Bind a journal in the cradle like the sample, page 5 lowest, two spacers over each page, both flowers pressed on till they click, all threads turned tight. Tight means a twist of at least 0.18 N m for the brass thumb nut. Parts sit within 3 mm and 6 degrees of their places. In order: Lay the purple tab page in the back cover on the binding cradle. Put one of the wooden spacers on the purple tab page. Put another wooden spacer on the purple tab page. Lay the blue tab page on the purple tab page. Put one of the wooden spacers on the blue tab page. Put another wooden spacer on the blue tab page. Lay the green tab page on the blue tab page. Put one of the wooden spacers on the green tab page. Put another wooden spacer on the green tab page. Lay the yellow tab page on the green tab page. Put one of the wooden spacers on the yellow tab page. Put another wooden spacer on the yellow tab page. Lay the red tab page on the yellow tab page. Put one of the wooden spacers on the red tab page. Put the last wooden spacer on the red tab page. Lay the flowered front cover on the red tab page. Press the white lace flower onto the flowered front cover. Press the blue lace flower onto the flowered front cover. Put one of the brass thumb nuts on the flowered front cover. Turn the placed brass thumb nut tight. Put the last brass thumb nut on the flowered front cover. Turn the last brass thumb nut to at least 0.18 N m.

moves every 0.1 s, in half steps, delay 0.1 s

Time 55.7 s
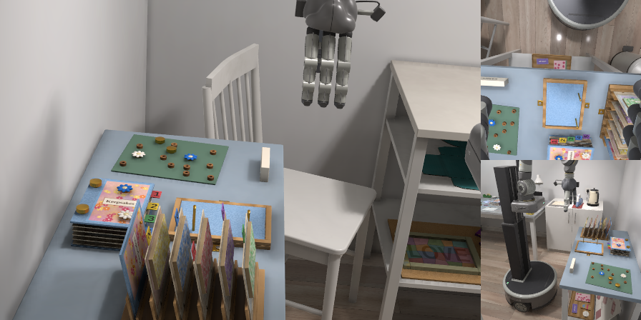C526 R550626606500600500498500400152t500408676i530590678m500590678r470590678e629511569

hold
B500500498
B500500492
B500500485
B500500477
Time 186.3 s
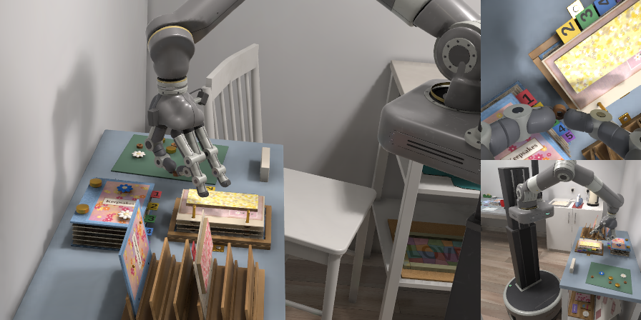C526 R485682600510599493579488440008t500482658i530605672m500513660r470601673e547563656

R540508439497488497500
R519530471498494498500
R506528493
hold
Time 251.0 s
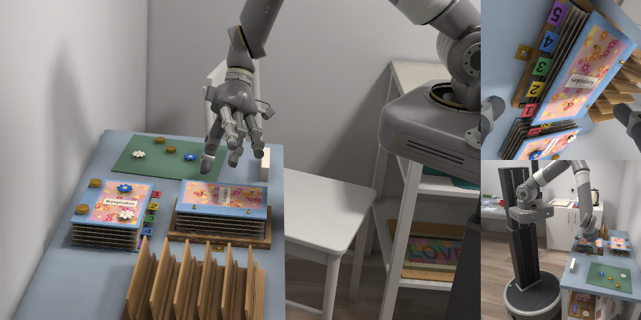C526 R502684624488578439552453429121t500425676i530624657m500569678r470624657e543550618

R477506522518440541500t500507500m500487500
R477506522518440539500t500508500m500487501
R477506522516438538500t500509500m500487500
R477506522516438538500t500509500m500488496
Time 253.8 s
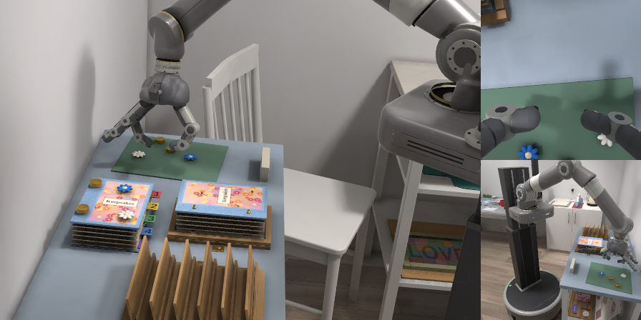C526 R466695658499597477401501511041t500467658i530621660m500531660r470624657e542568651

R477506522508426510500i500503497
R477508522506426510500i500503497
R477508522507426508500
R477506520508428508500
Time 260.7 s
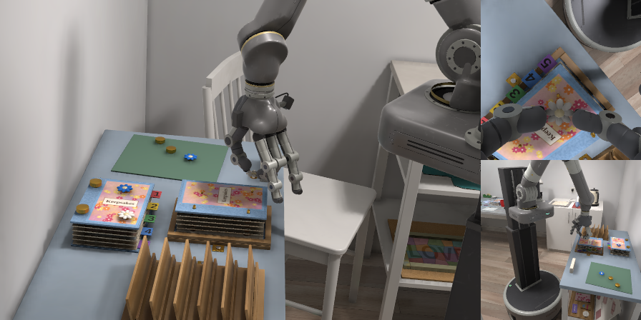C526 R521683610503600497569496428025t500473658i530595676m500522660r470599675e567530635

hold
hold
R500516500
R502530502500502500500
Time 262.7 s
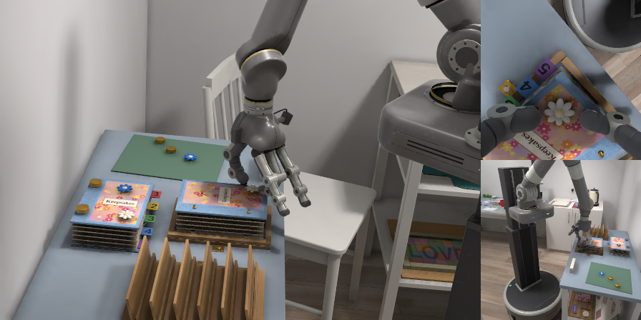C526 R522692610503600497568496427039t500467658i530623658m500530660r470623659e560535634

hold
Rr500503497
Ri500501499
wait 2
R502500500
hold
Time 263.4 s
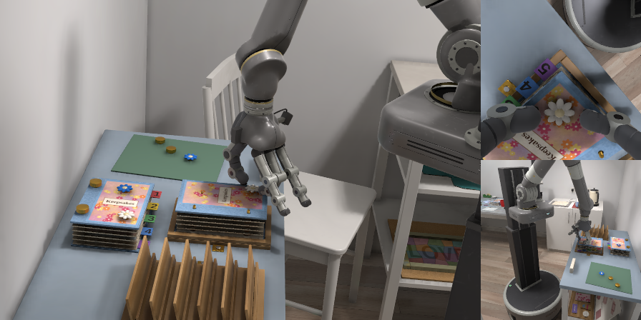C526 R522692610503600497568496427039t500467658i530623659m500530660r470622659e560535634

hold
hold
R500492498503500503500
R498486498505500505500t500505500m500496500r500502498
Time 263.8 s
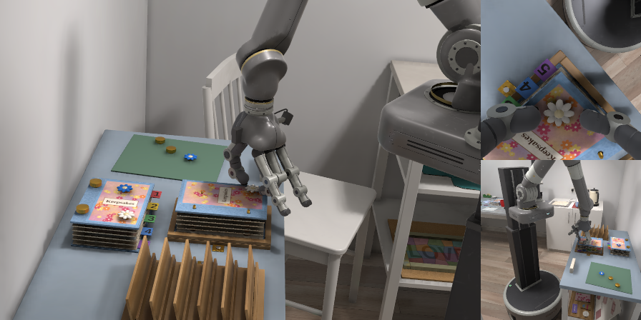C526 R522692610502600498568497427039t500467658i530623659m500530660r470622659e560535634

R498488498t500513500m500488500
Rm500488500
Rt500510500m500488500r500503497
Rt500507500m500495500
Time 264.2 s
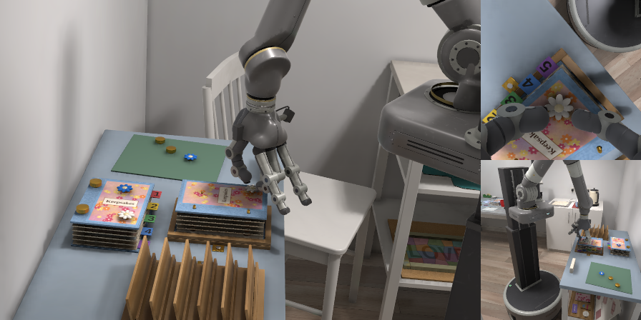C526 R522690610500600500568499427017t500478658i530623659m500518660r470621660e562533631

Rt500506500m500495500
Rt500497499i500501499m500497499r500503497
Rt500500499i500502498m500497500
Rm500499499
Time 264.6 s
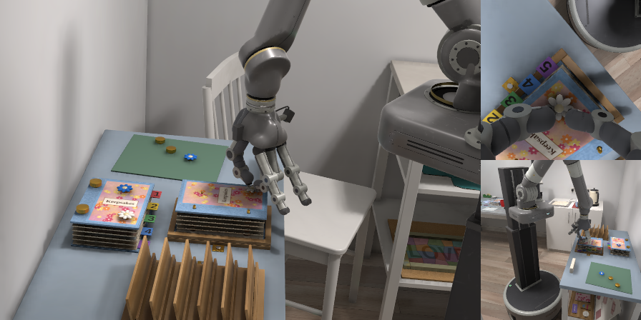C526 R522690610500600500568499427010t500480658i530622659m500513660r470620661e562533631

Rt500503499i500500499m500497499r500502498
Rt500501500i500502498m500499500r500504496
Rt500502499i500502498m500497499r500504497
R500502500t500503500i500505496m500501501r500505495
R502510502t500502500i500504496m500499500r500504496
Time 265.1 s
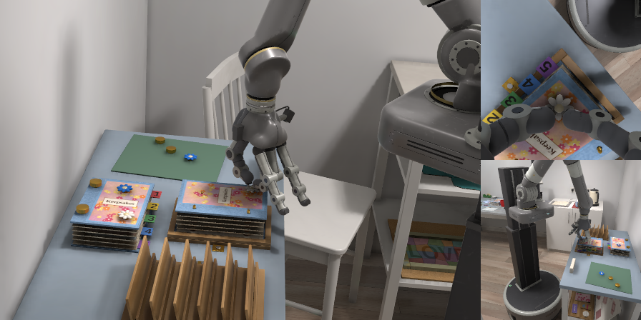C526 R522690610500600500568499427006t500482657i530620661m500511659r470621660e562533631

R502520502t500502501m500502501r500503497
R500524500i500502498
R500526498t500501501
R500534498500500500500t500499501
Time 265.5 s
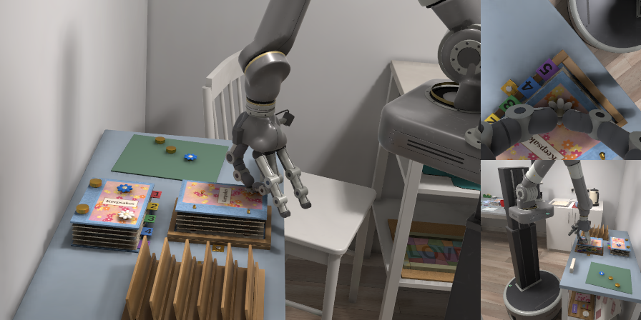C526 R522692610500600500568500427004t500485656i530624657m500512658r470624657e560534631

R500540498t500500501i500498502m500498501r500498502
R503540497t500501502i500493506m500496501r500493506
Ri500493506m500496502
Ri500492506r500492506
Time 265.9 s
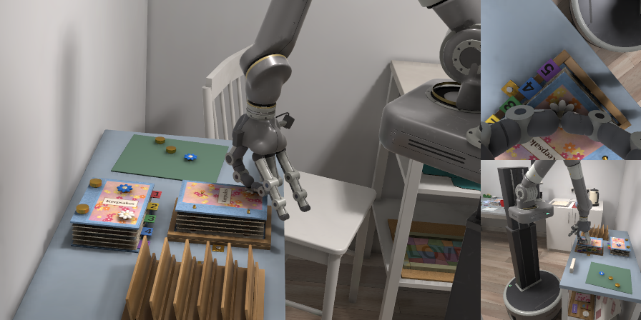C526 R521693611499600500568501427000t500486651i530621660m500508653r470621660e559535630

Ri500492506r500492506
R505528495t500500505m500500505
R505510495t500495506i500499501m500506506r500499501
R502486498t500486508i500507495m500516507r500507495
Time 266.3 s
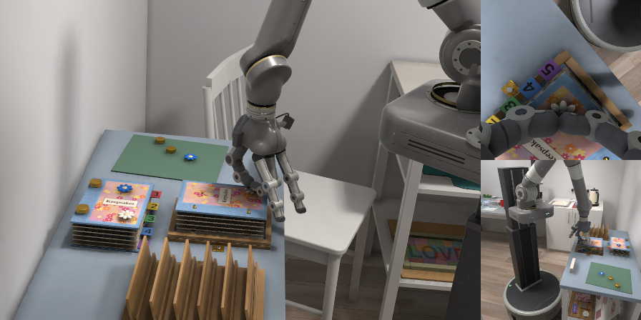C526 R521694611499600500568501427000t500487651i530613666m500507653r470613666e559535629

R493454515498502498500t500481506i500511491m500524506r500512491
R479434538500506498500t500482504i500510492m500521503
R463464568498510498500m500512501
R446508588498514500500r500502498
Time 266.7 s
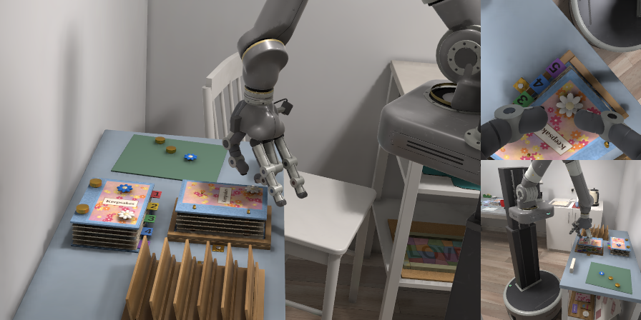C526 R519684614500600500567500426032t500472658i530622659m500527660r470623659e566531634

R437528601498516500500r500502498
R441528602498516500500t500499500
R446528599498514500500r500503497
R443530600500514500500
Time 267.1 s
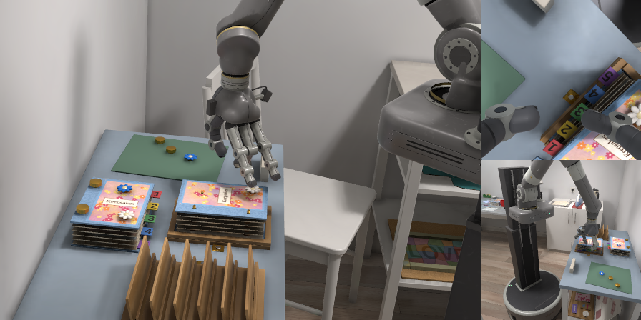C526 R505689638501600498557498418042t500466658i530625657m500531660r470622659e561542651

R441530600500516500500e475552540
R442528598500516500500e477554538
R444528594500514500500
R448526589500514500500
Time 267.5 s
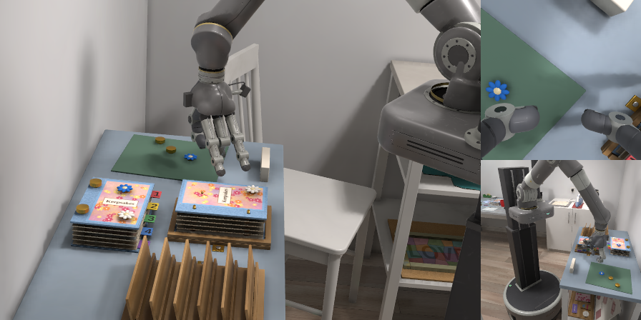C526 R494695657502600497548496412042t500466658i530625657m500532660r470622659e557551659

R460520569502510502500
R474514543502506502500
R487506520
R496502507
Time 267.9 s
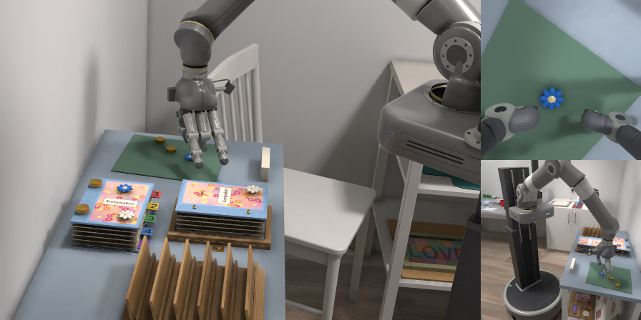C526 R485700673502600496541496409042t500466658i530625657m500532660r470622659e554562665

hold
hold
R500514500500502500500
R500532500500504500500
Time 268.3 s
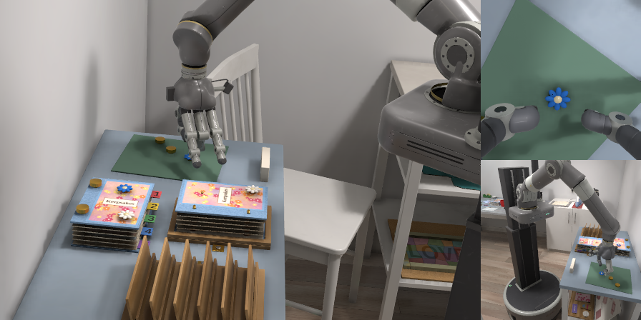C526 R484700674501600497540496409042t500466658i530625657m500532660r470622659e554563666

R498538502
R500532500500502500500
R500518498
hold
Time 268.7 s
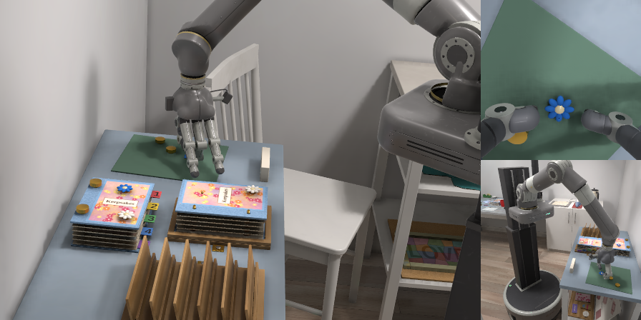C526 R484707674502600496538496408042t500466658i530625657m500532660r470622659e551568666

R500500500
Rt500506500m500496500r500502498
Rt500512500m500489500
Rt500503499i500499501m500497499
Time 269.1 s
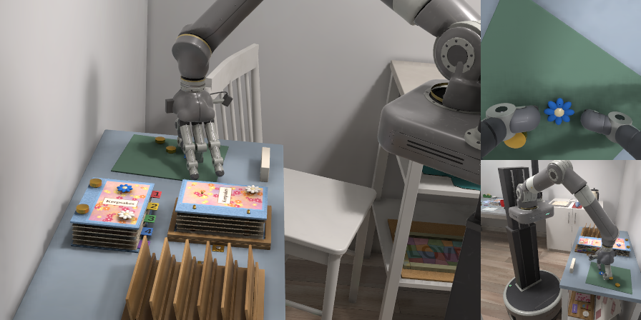C526 R484708674502600497538496408039t500468658i530625657m500530660r470622660e551568666

Rt500501500i500499500m500498500r500503497
Rt500502500m500495500
Rt500502500i500500499m500496501
Rt500504499m500495500
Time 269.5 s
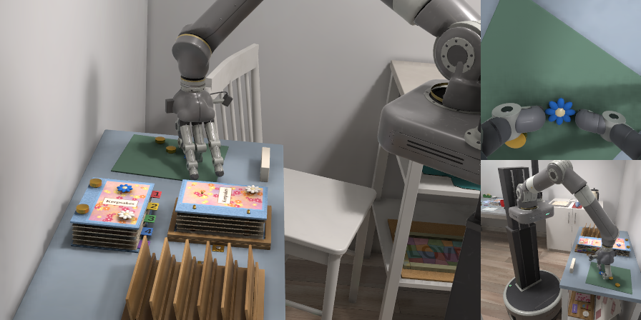C526 R484708674502600497538496408028t500472658i530623658m500524660r470621661e551568666

Rt500504499
Rt500501499i500501500m500497499
Rt500502498i500498502m500494497r500501499
Rt500503498i500494505m500492496r500496503
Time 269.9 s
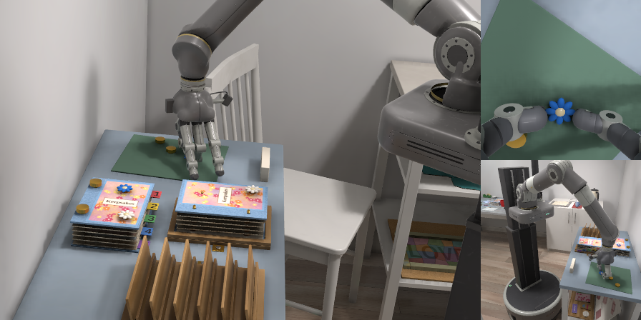C526 R484708674502600497538496408026t500474658i530625657m500522660r470620661e551568666

Ri500493506r500493506
Rt500505498i500492506r500493506
Ri500492506r500495504
Ri500492506r500496503
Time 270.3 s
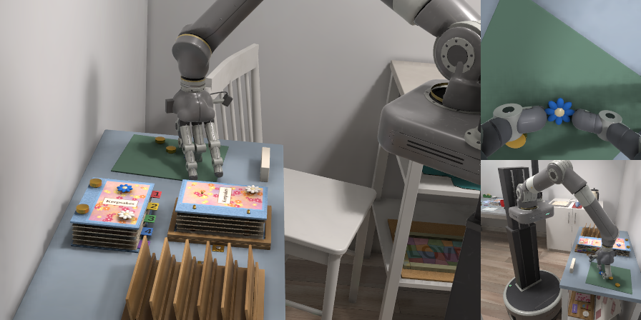C526 R484708674502600497538496408025t500473658i530617663m500522660r470613667e551568666

R500498500i500492505r500497502
R500488500i500492505
R500472498i500492505r500498501
R503452488500502500500i500492505
